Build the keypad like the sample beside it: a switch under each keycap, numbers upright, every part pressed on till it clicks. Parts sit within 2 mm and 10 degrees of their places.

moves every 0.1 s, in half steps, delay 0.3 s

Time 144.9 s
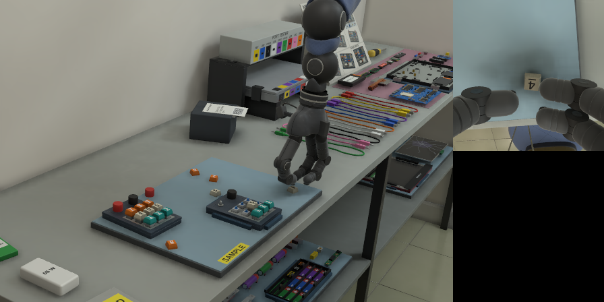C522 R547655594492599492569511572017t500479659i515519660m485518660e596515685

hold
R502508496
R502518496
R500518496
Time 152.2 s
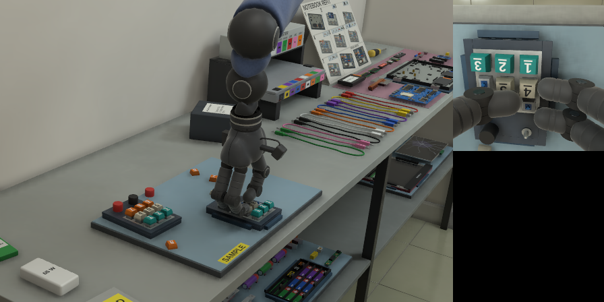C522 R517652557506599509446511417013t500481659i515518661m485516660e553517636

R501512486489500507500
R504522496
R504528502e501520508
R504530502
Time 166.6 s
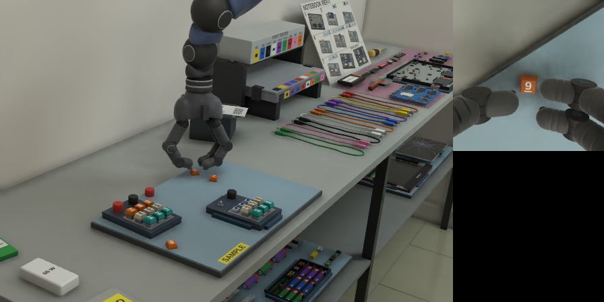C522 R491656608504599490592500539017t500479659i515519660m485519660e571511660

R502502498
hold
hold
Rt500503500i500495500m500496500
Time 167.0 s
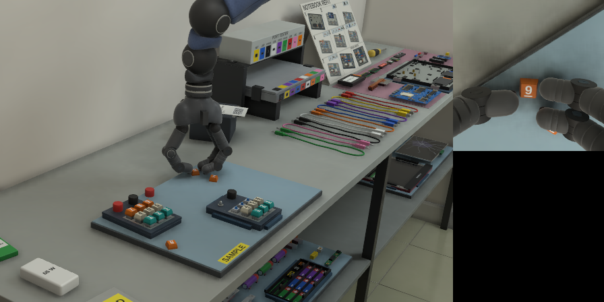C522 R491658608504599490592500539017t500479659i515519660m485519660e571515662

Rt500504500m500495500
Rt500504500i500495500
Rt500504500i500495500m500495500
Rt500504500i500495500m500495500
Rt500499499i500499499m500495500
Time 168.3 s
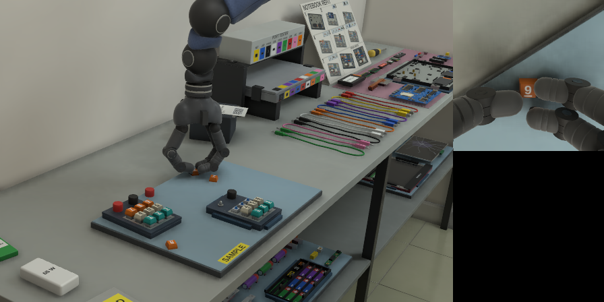C522 R491658608504599490592500539006t500483659i515514661m485509659e571515662

R539470450500480498500
R551486430500472498500
R558490420500466498500e488480477
R564494415502464500500e483480472
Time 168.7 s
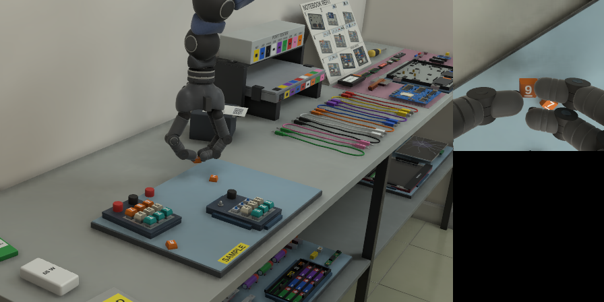C522 R494648604504599490590501544005t500484659i515514661m485508658e573508662

R564496415500464500500e481484470
R564500415500464498500
R562504417500464498500
R555508426500468498500
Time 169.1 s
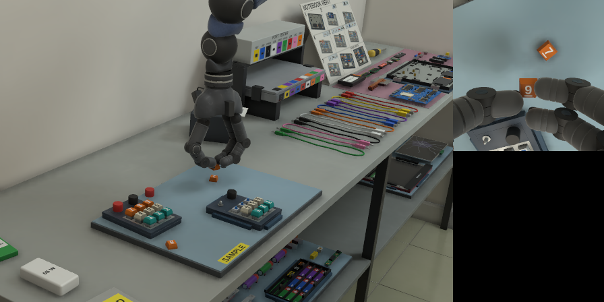C522 R506647588506600493577500564005t500484659i515514661m485508658e570503657

R546508439500474500500
R530510459500484500500
R518512476498492498500
R507508489498496498500
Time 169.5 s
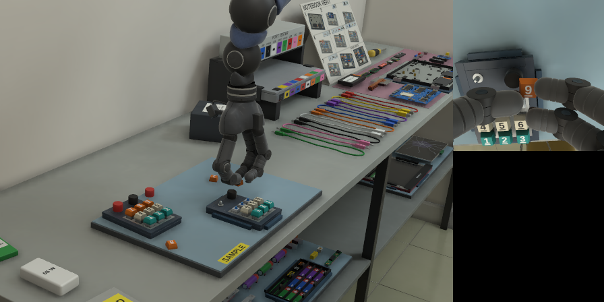C522 R518648573508600494559500581005t500484659i515514661m485508658e566502650

hold
R502498498
hold
hold
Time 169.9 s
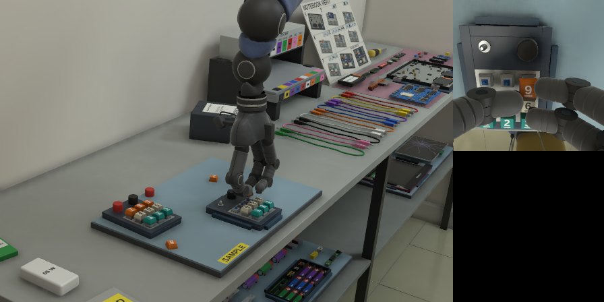C522 R522650569509599494554500584005t500484659i515514661m485508658e564503649

R502502498500504500500
R504504498500508500500
R502504498
R502504498
R500504498
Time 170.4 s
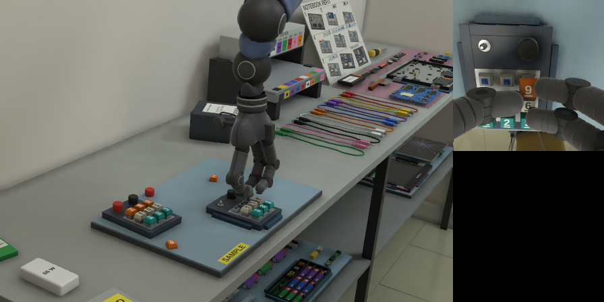C522 R522651569509599494555500583005t500484659i515514661m485508658e565504650

R502504496
hold
hold
hold
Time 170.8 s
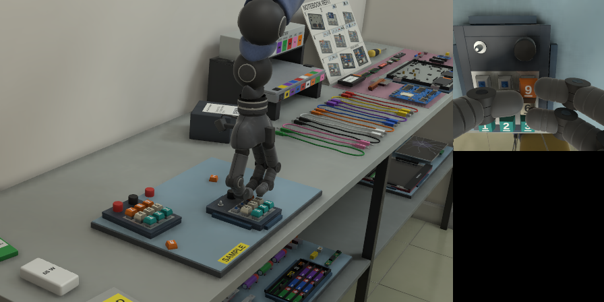C522 R522652569509599494557500582005t500484659i515514661m485508658e564505650

Rt500502499i500497499
Rt500501500i500499500
Rt500498500i500502500m500502500
Rt500497500i500503500m500503500
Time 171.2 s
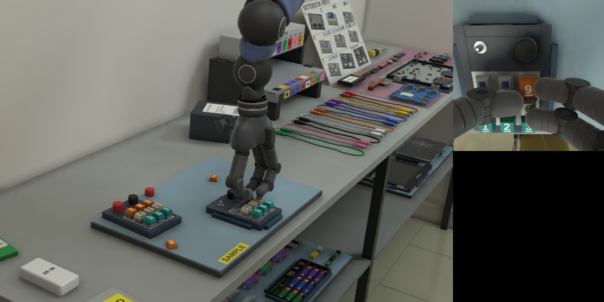C522 R522652568509599494557500582005t500484659i515514661m485508658e564505650

Rt500496500i500504500m500504500
R500498500t500499500i500502500m500506501
Rm500506501
Ri500500499
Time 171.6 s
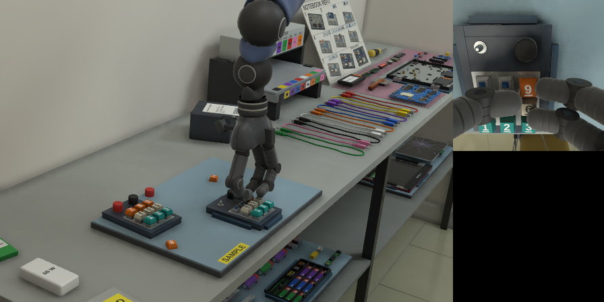C522 R522652568509599494557500582010t500481659i515517661m485511658e564505650

hold
Rm500501501
hold
hold
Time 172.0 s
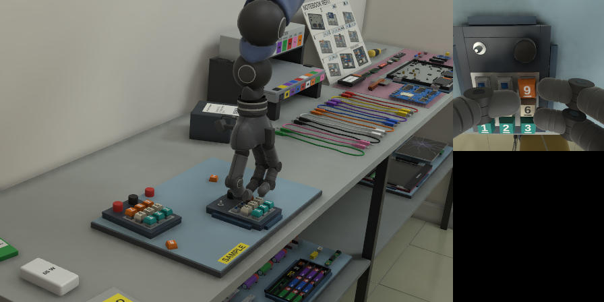C522 R522652569509599494557500582013t500481659i515517660m485517660e564505650

R502494498
R502486500e504486498
R505484508505500506500e506482497
R508490521512500515500
R508502523512500517500
R505514514
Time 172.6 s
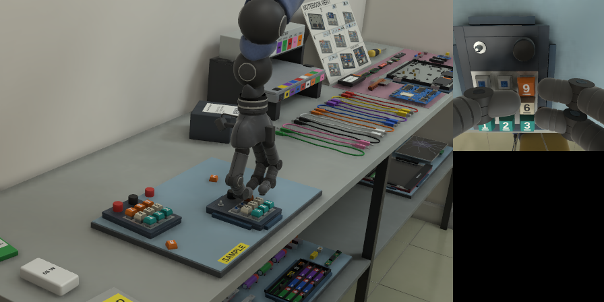C522 R522650570507600495557500582013t500481659i515517660m485517660e565502650

R500524500
R495530492
R497528492
R500524496t500496505
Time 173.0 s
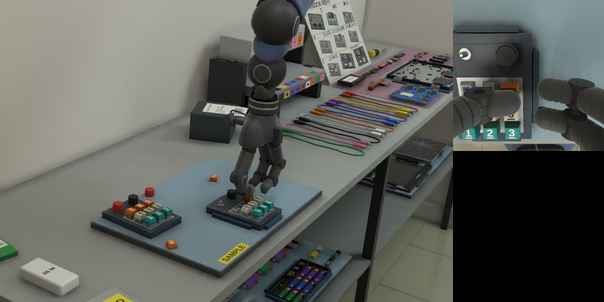C522 R523653573500600500557500582011t500483657i515517660m485517660e566502650

Rt500494508
Rt500492510
Rt500490511
R502502498t500487512i500502500m500502500
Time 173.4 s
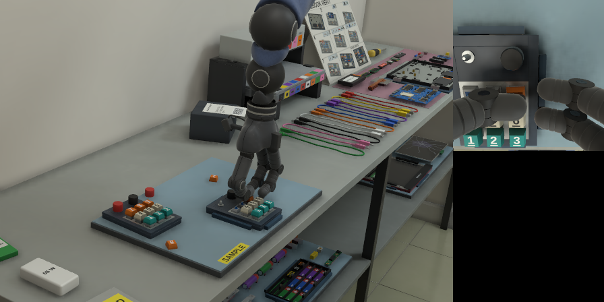C522 R522654572499600499557501582008t500487652i515517660m485517660e565504650

R499474494502502498500t500485513
R488462479502506500500t500485512i500501500e496476482
R471468457500514500500t500489507e483486468
R457480436498520502500t500503497e469504457
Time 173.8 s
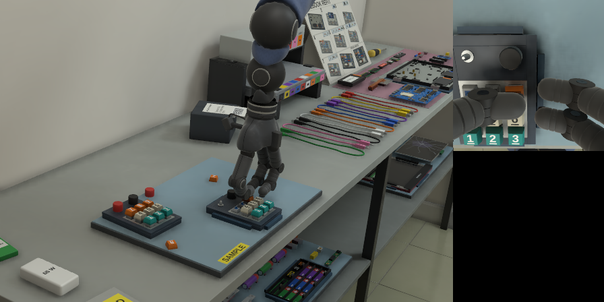C522 R522652572499600499557501582015t500480660i515518660m485518660e566502650

R446488423496524502500t500507494e463518452
R439490416496526504500t500508494e460520448
R439492414496526504500e460524446
R439494414496526504500e460528442
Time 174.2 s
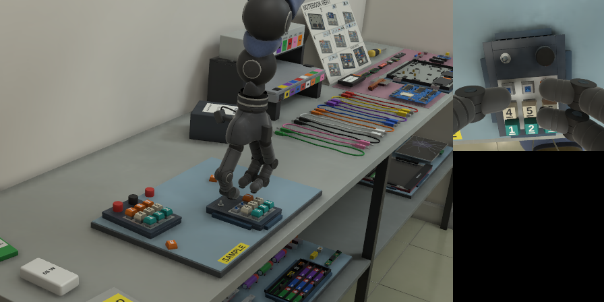C522 R514647561498600498567502574021t500475662i515519660m485519660e560501642

R439500416496528504500t500501499e462530442
R439502414497528506500e461534436
R439506414497528506500e463534433
R443506417497524506500
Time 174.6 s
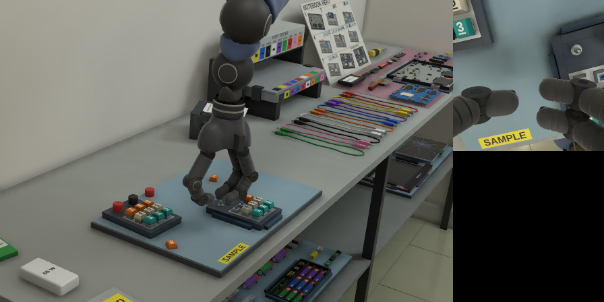C522 R501647544496600497580506560017t500479659i515519660m485519660e552506629

R451508431497522506500
R465520449499516506500
R479536470498510504500
R490536485
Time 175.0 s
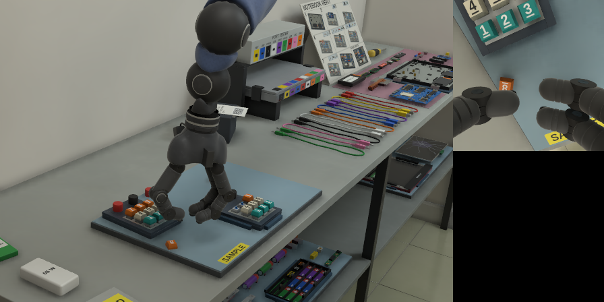C522 R489648527492600496589509544016t500480658i515519660m485519660e545513615

R499520494
R502502498500500502500
hold
hold
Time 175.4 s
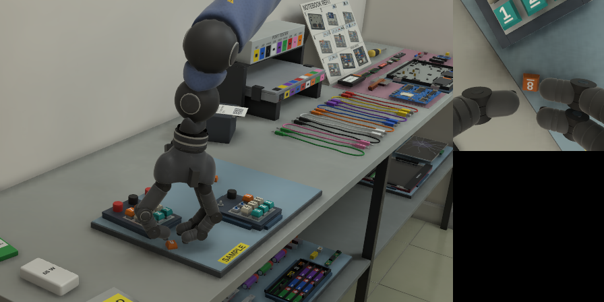C522 R485655523490599495591511540016t500480658i515519660m485519660e542519611

R500498500
hold
R500498502
hold
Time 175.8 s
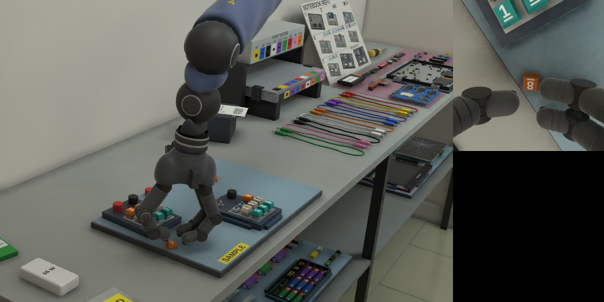C522 R486655523490599495591511540016t500480658i515519660m485519660e542518611

hold
hold
R502510498
R502520498
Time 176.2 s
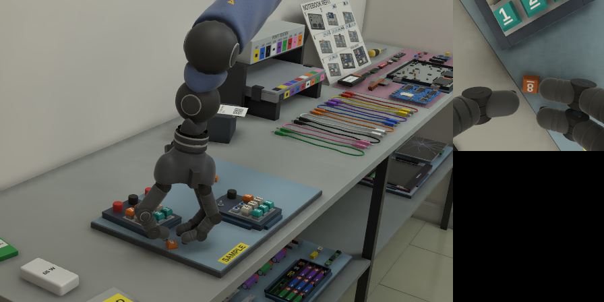C522 R485655523490599495591511540016t500480658i515519660m485519660e542518611

R502520500
R500510500
hold
hold
hold
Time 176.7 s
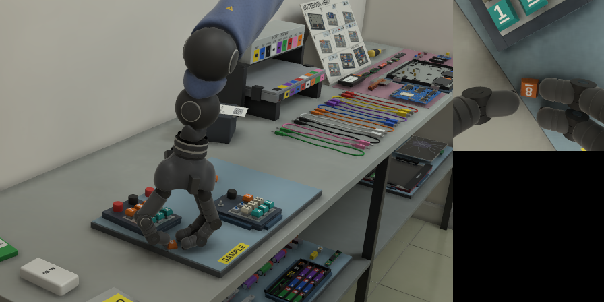C522 R485658523490599496591511540016t500480658i515519660m485519660e542521611

R502498498
hold
R504498496
hold
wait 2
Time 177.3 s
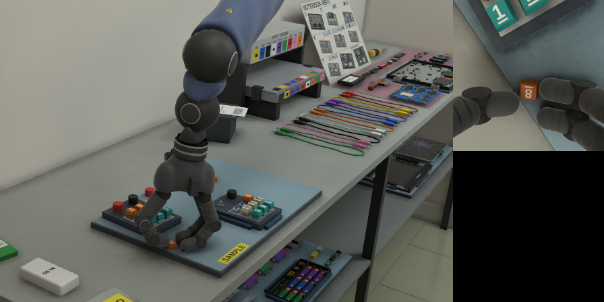C522 R485658523490599495591511540016t500480658i515519660m485519660e542521611

R500498500t500505500i500495500m500495500
hold
Ri500495500m500495500
R502498500t500503500i500495500m500495500
Rt500499500i500500499m500495500
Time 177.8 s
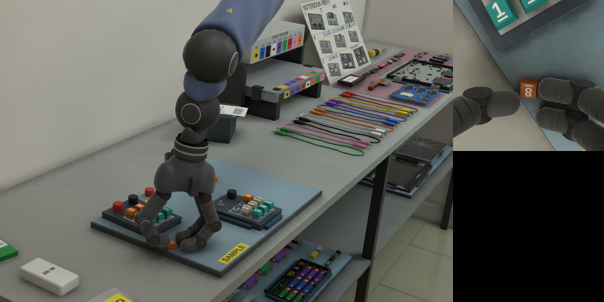C522 R485658523490599495591511540010t500483659i515516660m485516660e542521611

Rm500495500
Rt500501499i500498499m500499499
Rt500503499i500497500m500500499
Rt500504498i500496499m500499498
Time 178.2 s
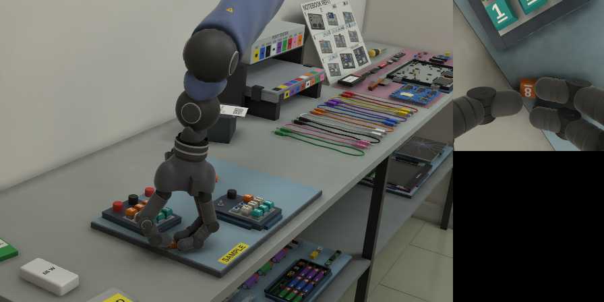C522 R486658523490599495591511540007t500483659i515515660m485510660e542521611

hold
Rt500504497i500495498
R502492500t500504498
R502462502500506500500
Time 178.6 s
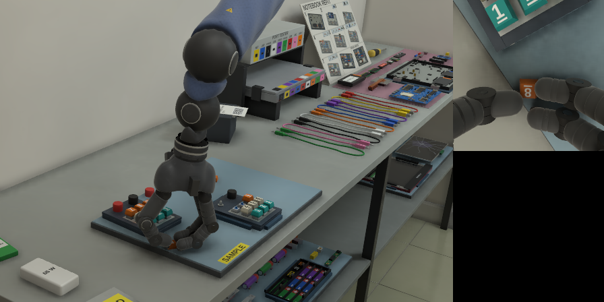C522 R486658523490599495591511540006t500483659i515515660m485509659e542521611

R507432505500514500500e511458513
R516440516500532500500
R525468528500552500500
R530490541500572500500
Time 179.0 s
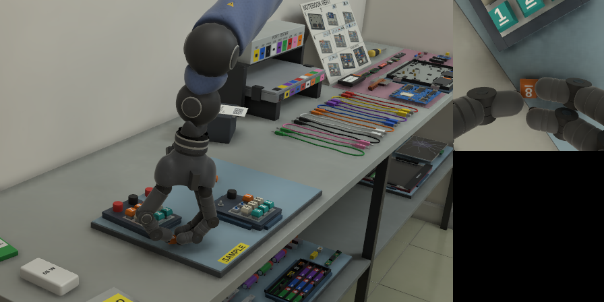C522 R486652524490599496593511535006t500484659i515515661m485509658e543516612

R535494547500584500500
R539494548500590500500e510520537
R539494548500592500500e509518533
R539496548500592498500e509520531
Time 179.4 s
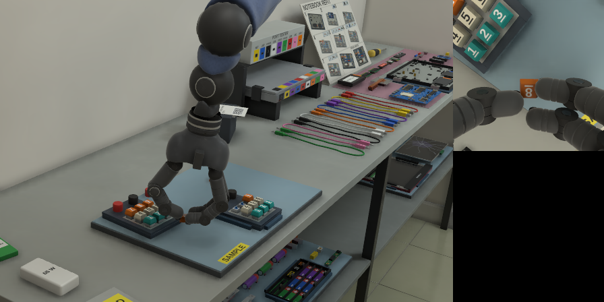C522 R492647532489599501599512489005t500484659i515515661m485509658e545517620

R537498548500590498500e511500525
R537498546500590500500e510454503
R537498548500592500500e513452507
R537500548500592498500e514474519
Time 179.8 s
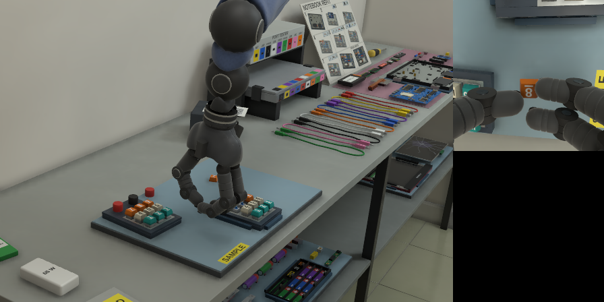C522 R500647543492599507571511431005t500484659i515515661m485509658e548519627

R537502550500590498500e517486528
R535502551500590500500e518498536
R537504550500590500500e522520552
R533506543498580498500i500494496e520508542
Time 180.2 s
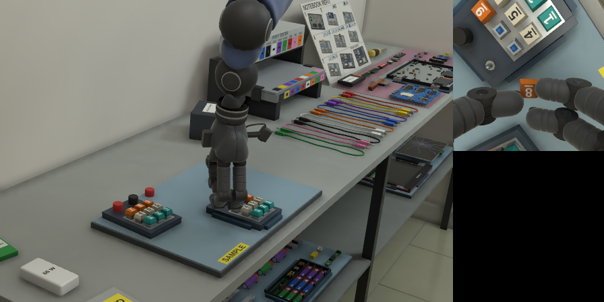C522 R507647553498599511514511402005t500484659i515515661m485509658e551511630

R528508535500566498500e517490526
R519508524500548500500e512494519
R513512513500530500500
R507510505500514498500
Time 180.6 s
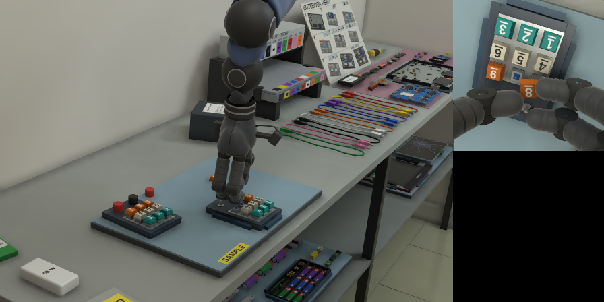C522 R514649563505599510459511410006t500484659i515515661m485509658e555511639

hold
hold
hold
hold
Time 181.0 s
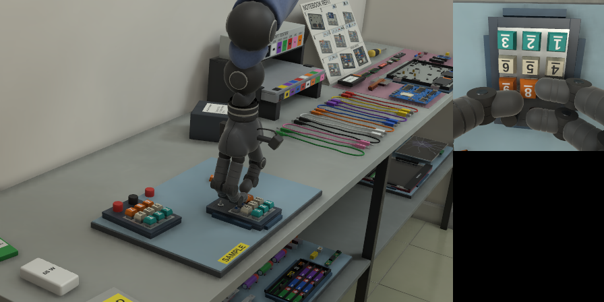C522 R516651565507599509446511416006t500484659i515515660m485509658e556513641

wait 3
R500498498500504502500
R498500498500506502500
R498504498500506500500
R500504498
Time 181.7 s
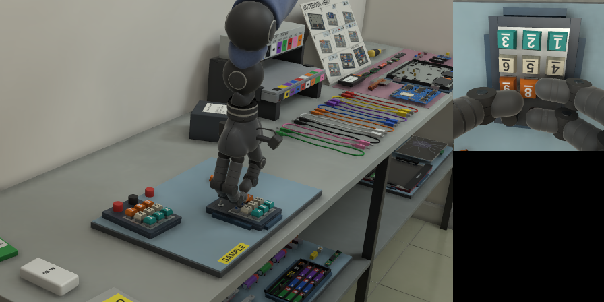C522 R516651565506599509446511417006t500484659i515515660m485509658e556513641

R500504498
R500504498
hold
R502500498
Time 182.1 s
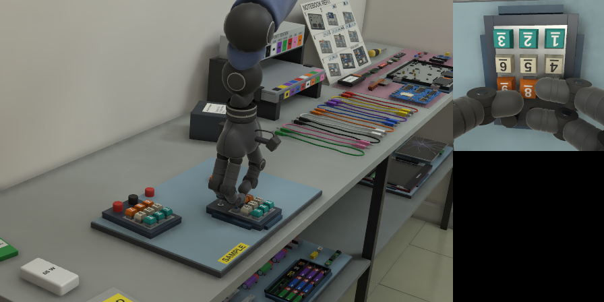C522 R515652565507599509443511418006t500484659i515515660m485509658e556514641

hold
hold
Rt500502499i500497498
R502500498t500499500i500499500
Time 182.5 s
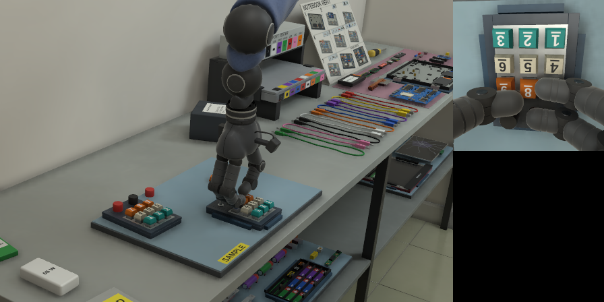C522 R515652565507599509443511418006t500484659i515515660m485509658e556515641

Rt500498500i500502500m500502500
Rt500497500i500503500m500503500
Rt500497500m500504500
Ri500501500
Rt500498500
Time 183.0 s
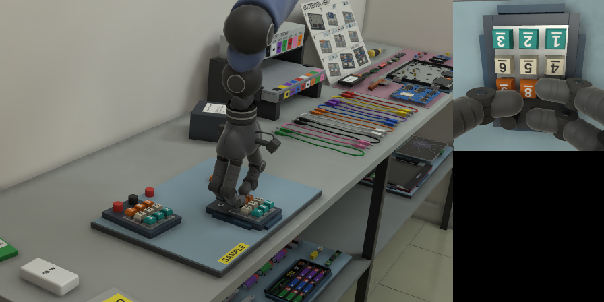C522 R515653565507599509443511418007t500483659i515515660m485509658e556515641

hold
hold
hold
hold
hold
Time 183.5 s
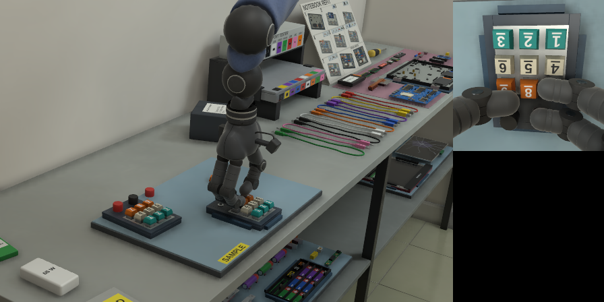C522 R515653565507599509443511418013t500480659i515517660m485513658e556515641

R500492496
R500484496
R497482494500514500500t500501500m500503501
R495488492500538500500
R491496489500554500500t500502500m500503501e496522502
R489498487500560500500m500502501e496524502
R491498487495552509500
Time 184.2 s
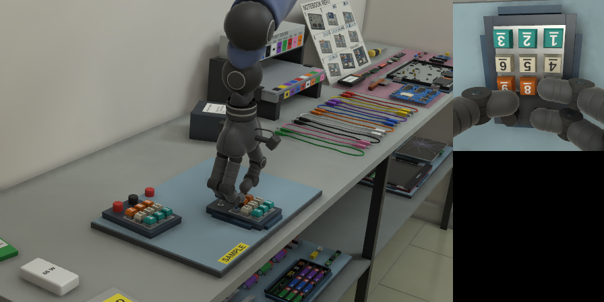C522 R515650565507599508438511422013t500480659i515517660m485514659e556515642

R497500492486538524500
R504504498485522528500
R506512499492510517500m500501500
R504522498
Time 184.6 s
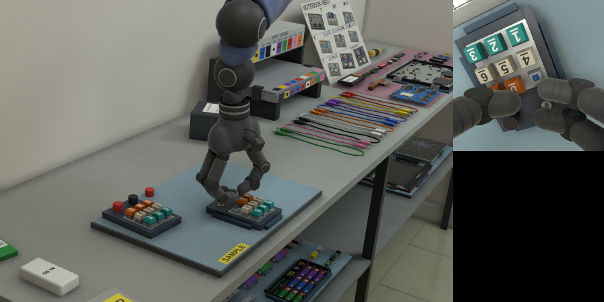C522 R513650563506600503413506452013t500482659i515517660m485516660e559520648

R504530498
R506530499
Rt500498504
Rt500496506
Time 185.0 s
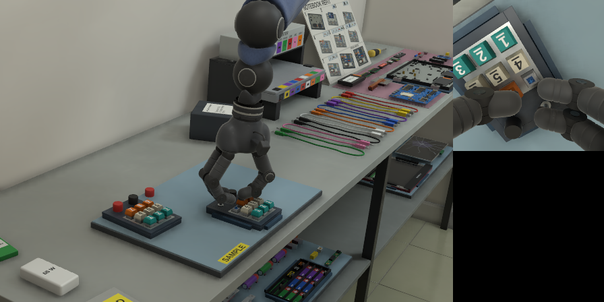C522 R513652563495600498409495458012t500483656i515517660m485517660e562523653

R500520496t500495508
Rt500494509
R498506498t500491510i500502500m500502500e505500508
R498478502498502502500t500490511
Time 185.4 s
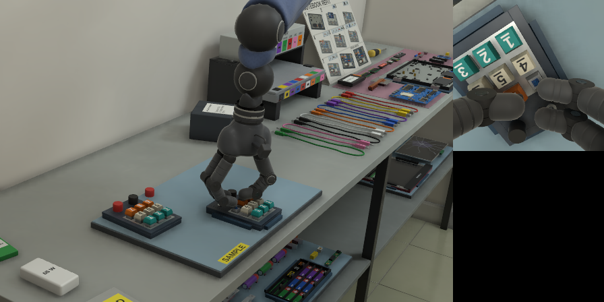C522 R514654563496600498409496458010t500485653i515517660m485517660e562524653

R494466521500508500500t500489510i500501500
R489470549502518496500t500492506
R480480575503530494500t500502498
R474488595503540490500t500505495e528498535
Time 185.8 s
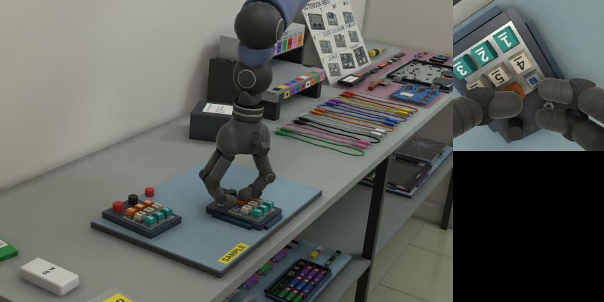C522 R513651564496600498409496459018t500478662i515519660m485519660e563521654

R469494606503544488500e528502535
R467498610503546488500t500503497e525508532
R470504602503542488500e521516528
R473508587501536490500e516518522
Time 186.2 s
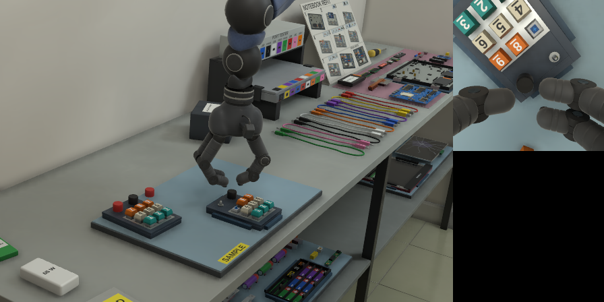C522 R509647581502600500402502482018t500478661i515519660m485519660e569520661

R481518564501526494500e510520515
R490534537502516496500e498530504
R495534515e494528499
R498520502502502500500
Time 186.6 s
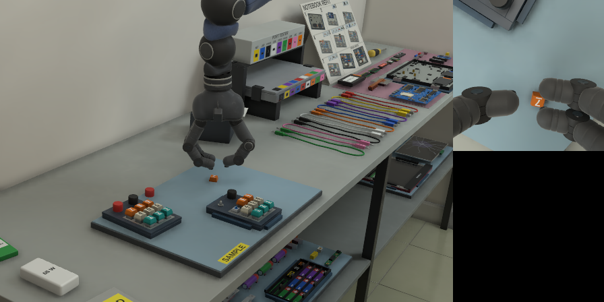C522 R503649601510599498401510510017t500480659i515519660m485519660e573523666

hold
hold
hold
R502508498
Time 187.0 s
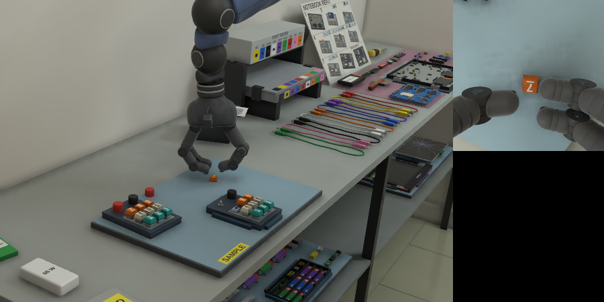C522 R501655605512599498402512515017t500480659i515519660m485519660e572526666

R504518498500498500500
R504518498
R502510498
hold
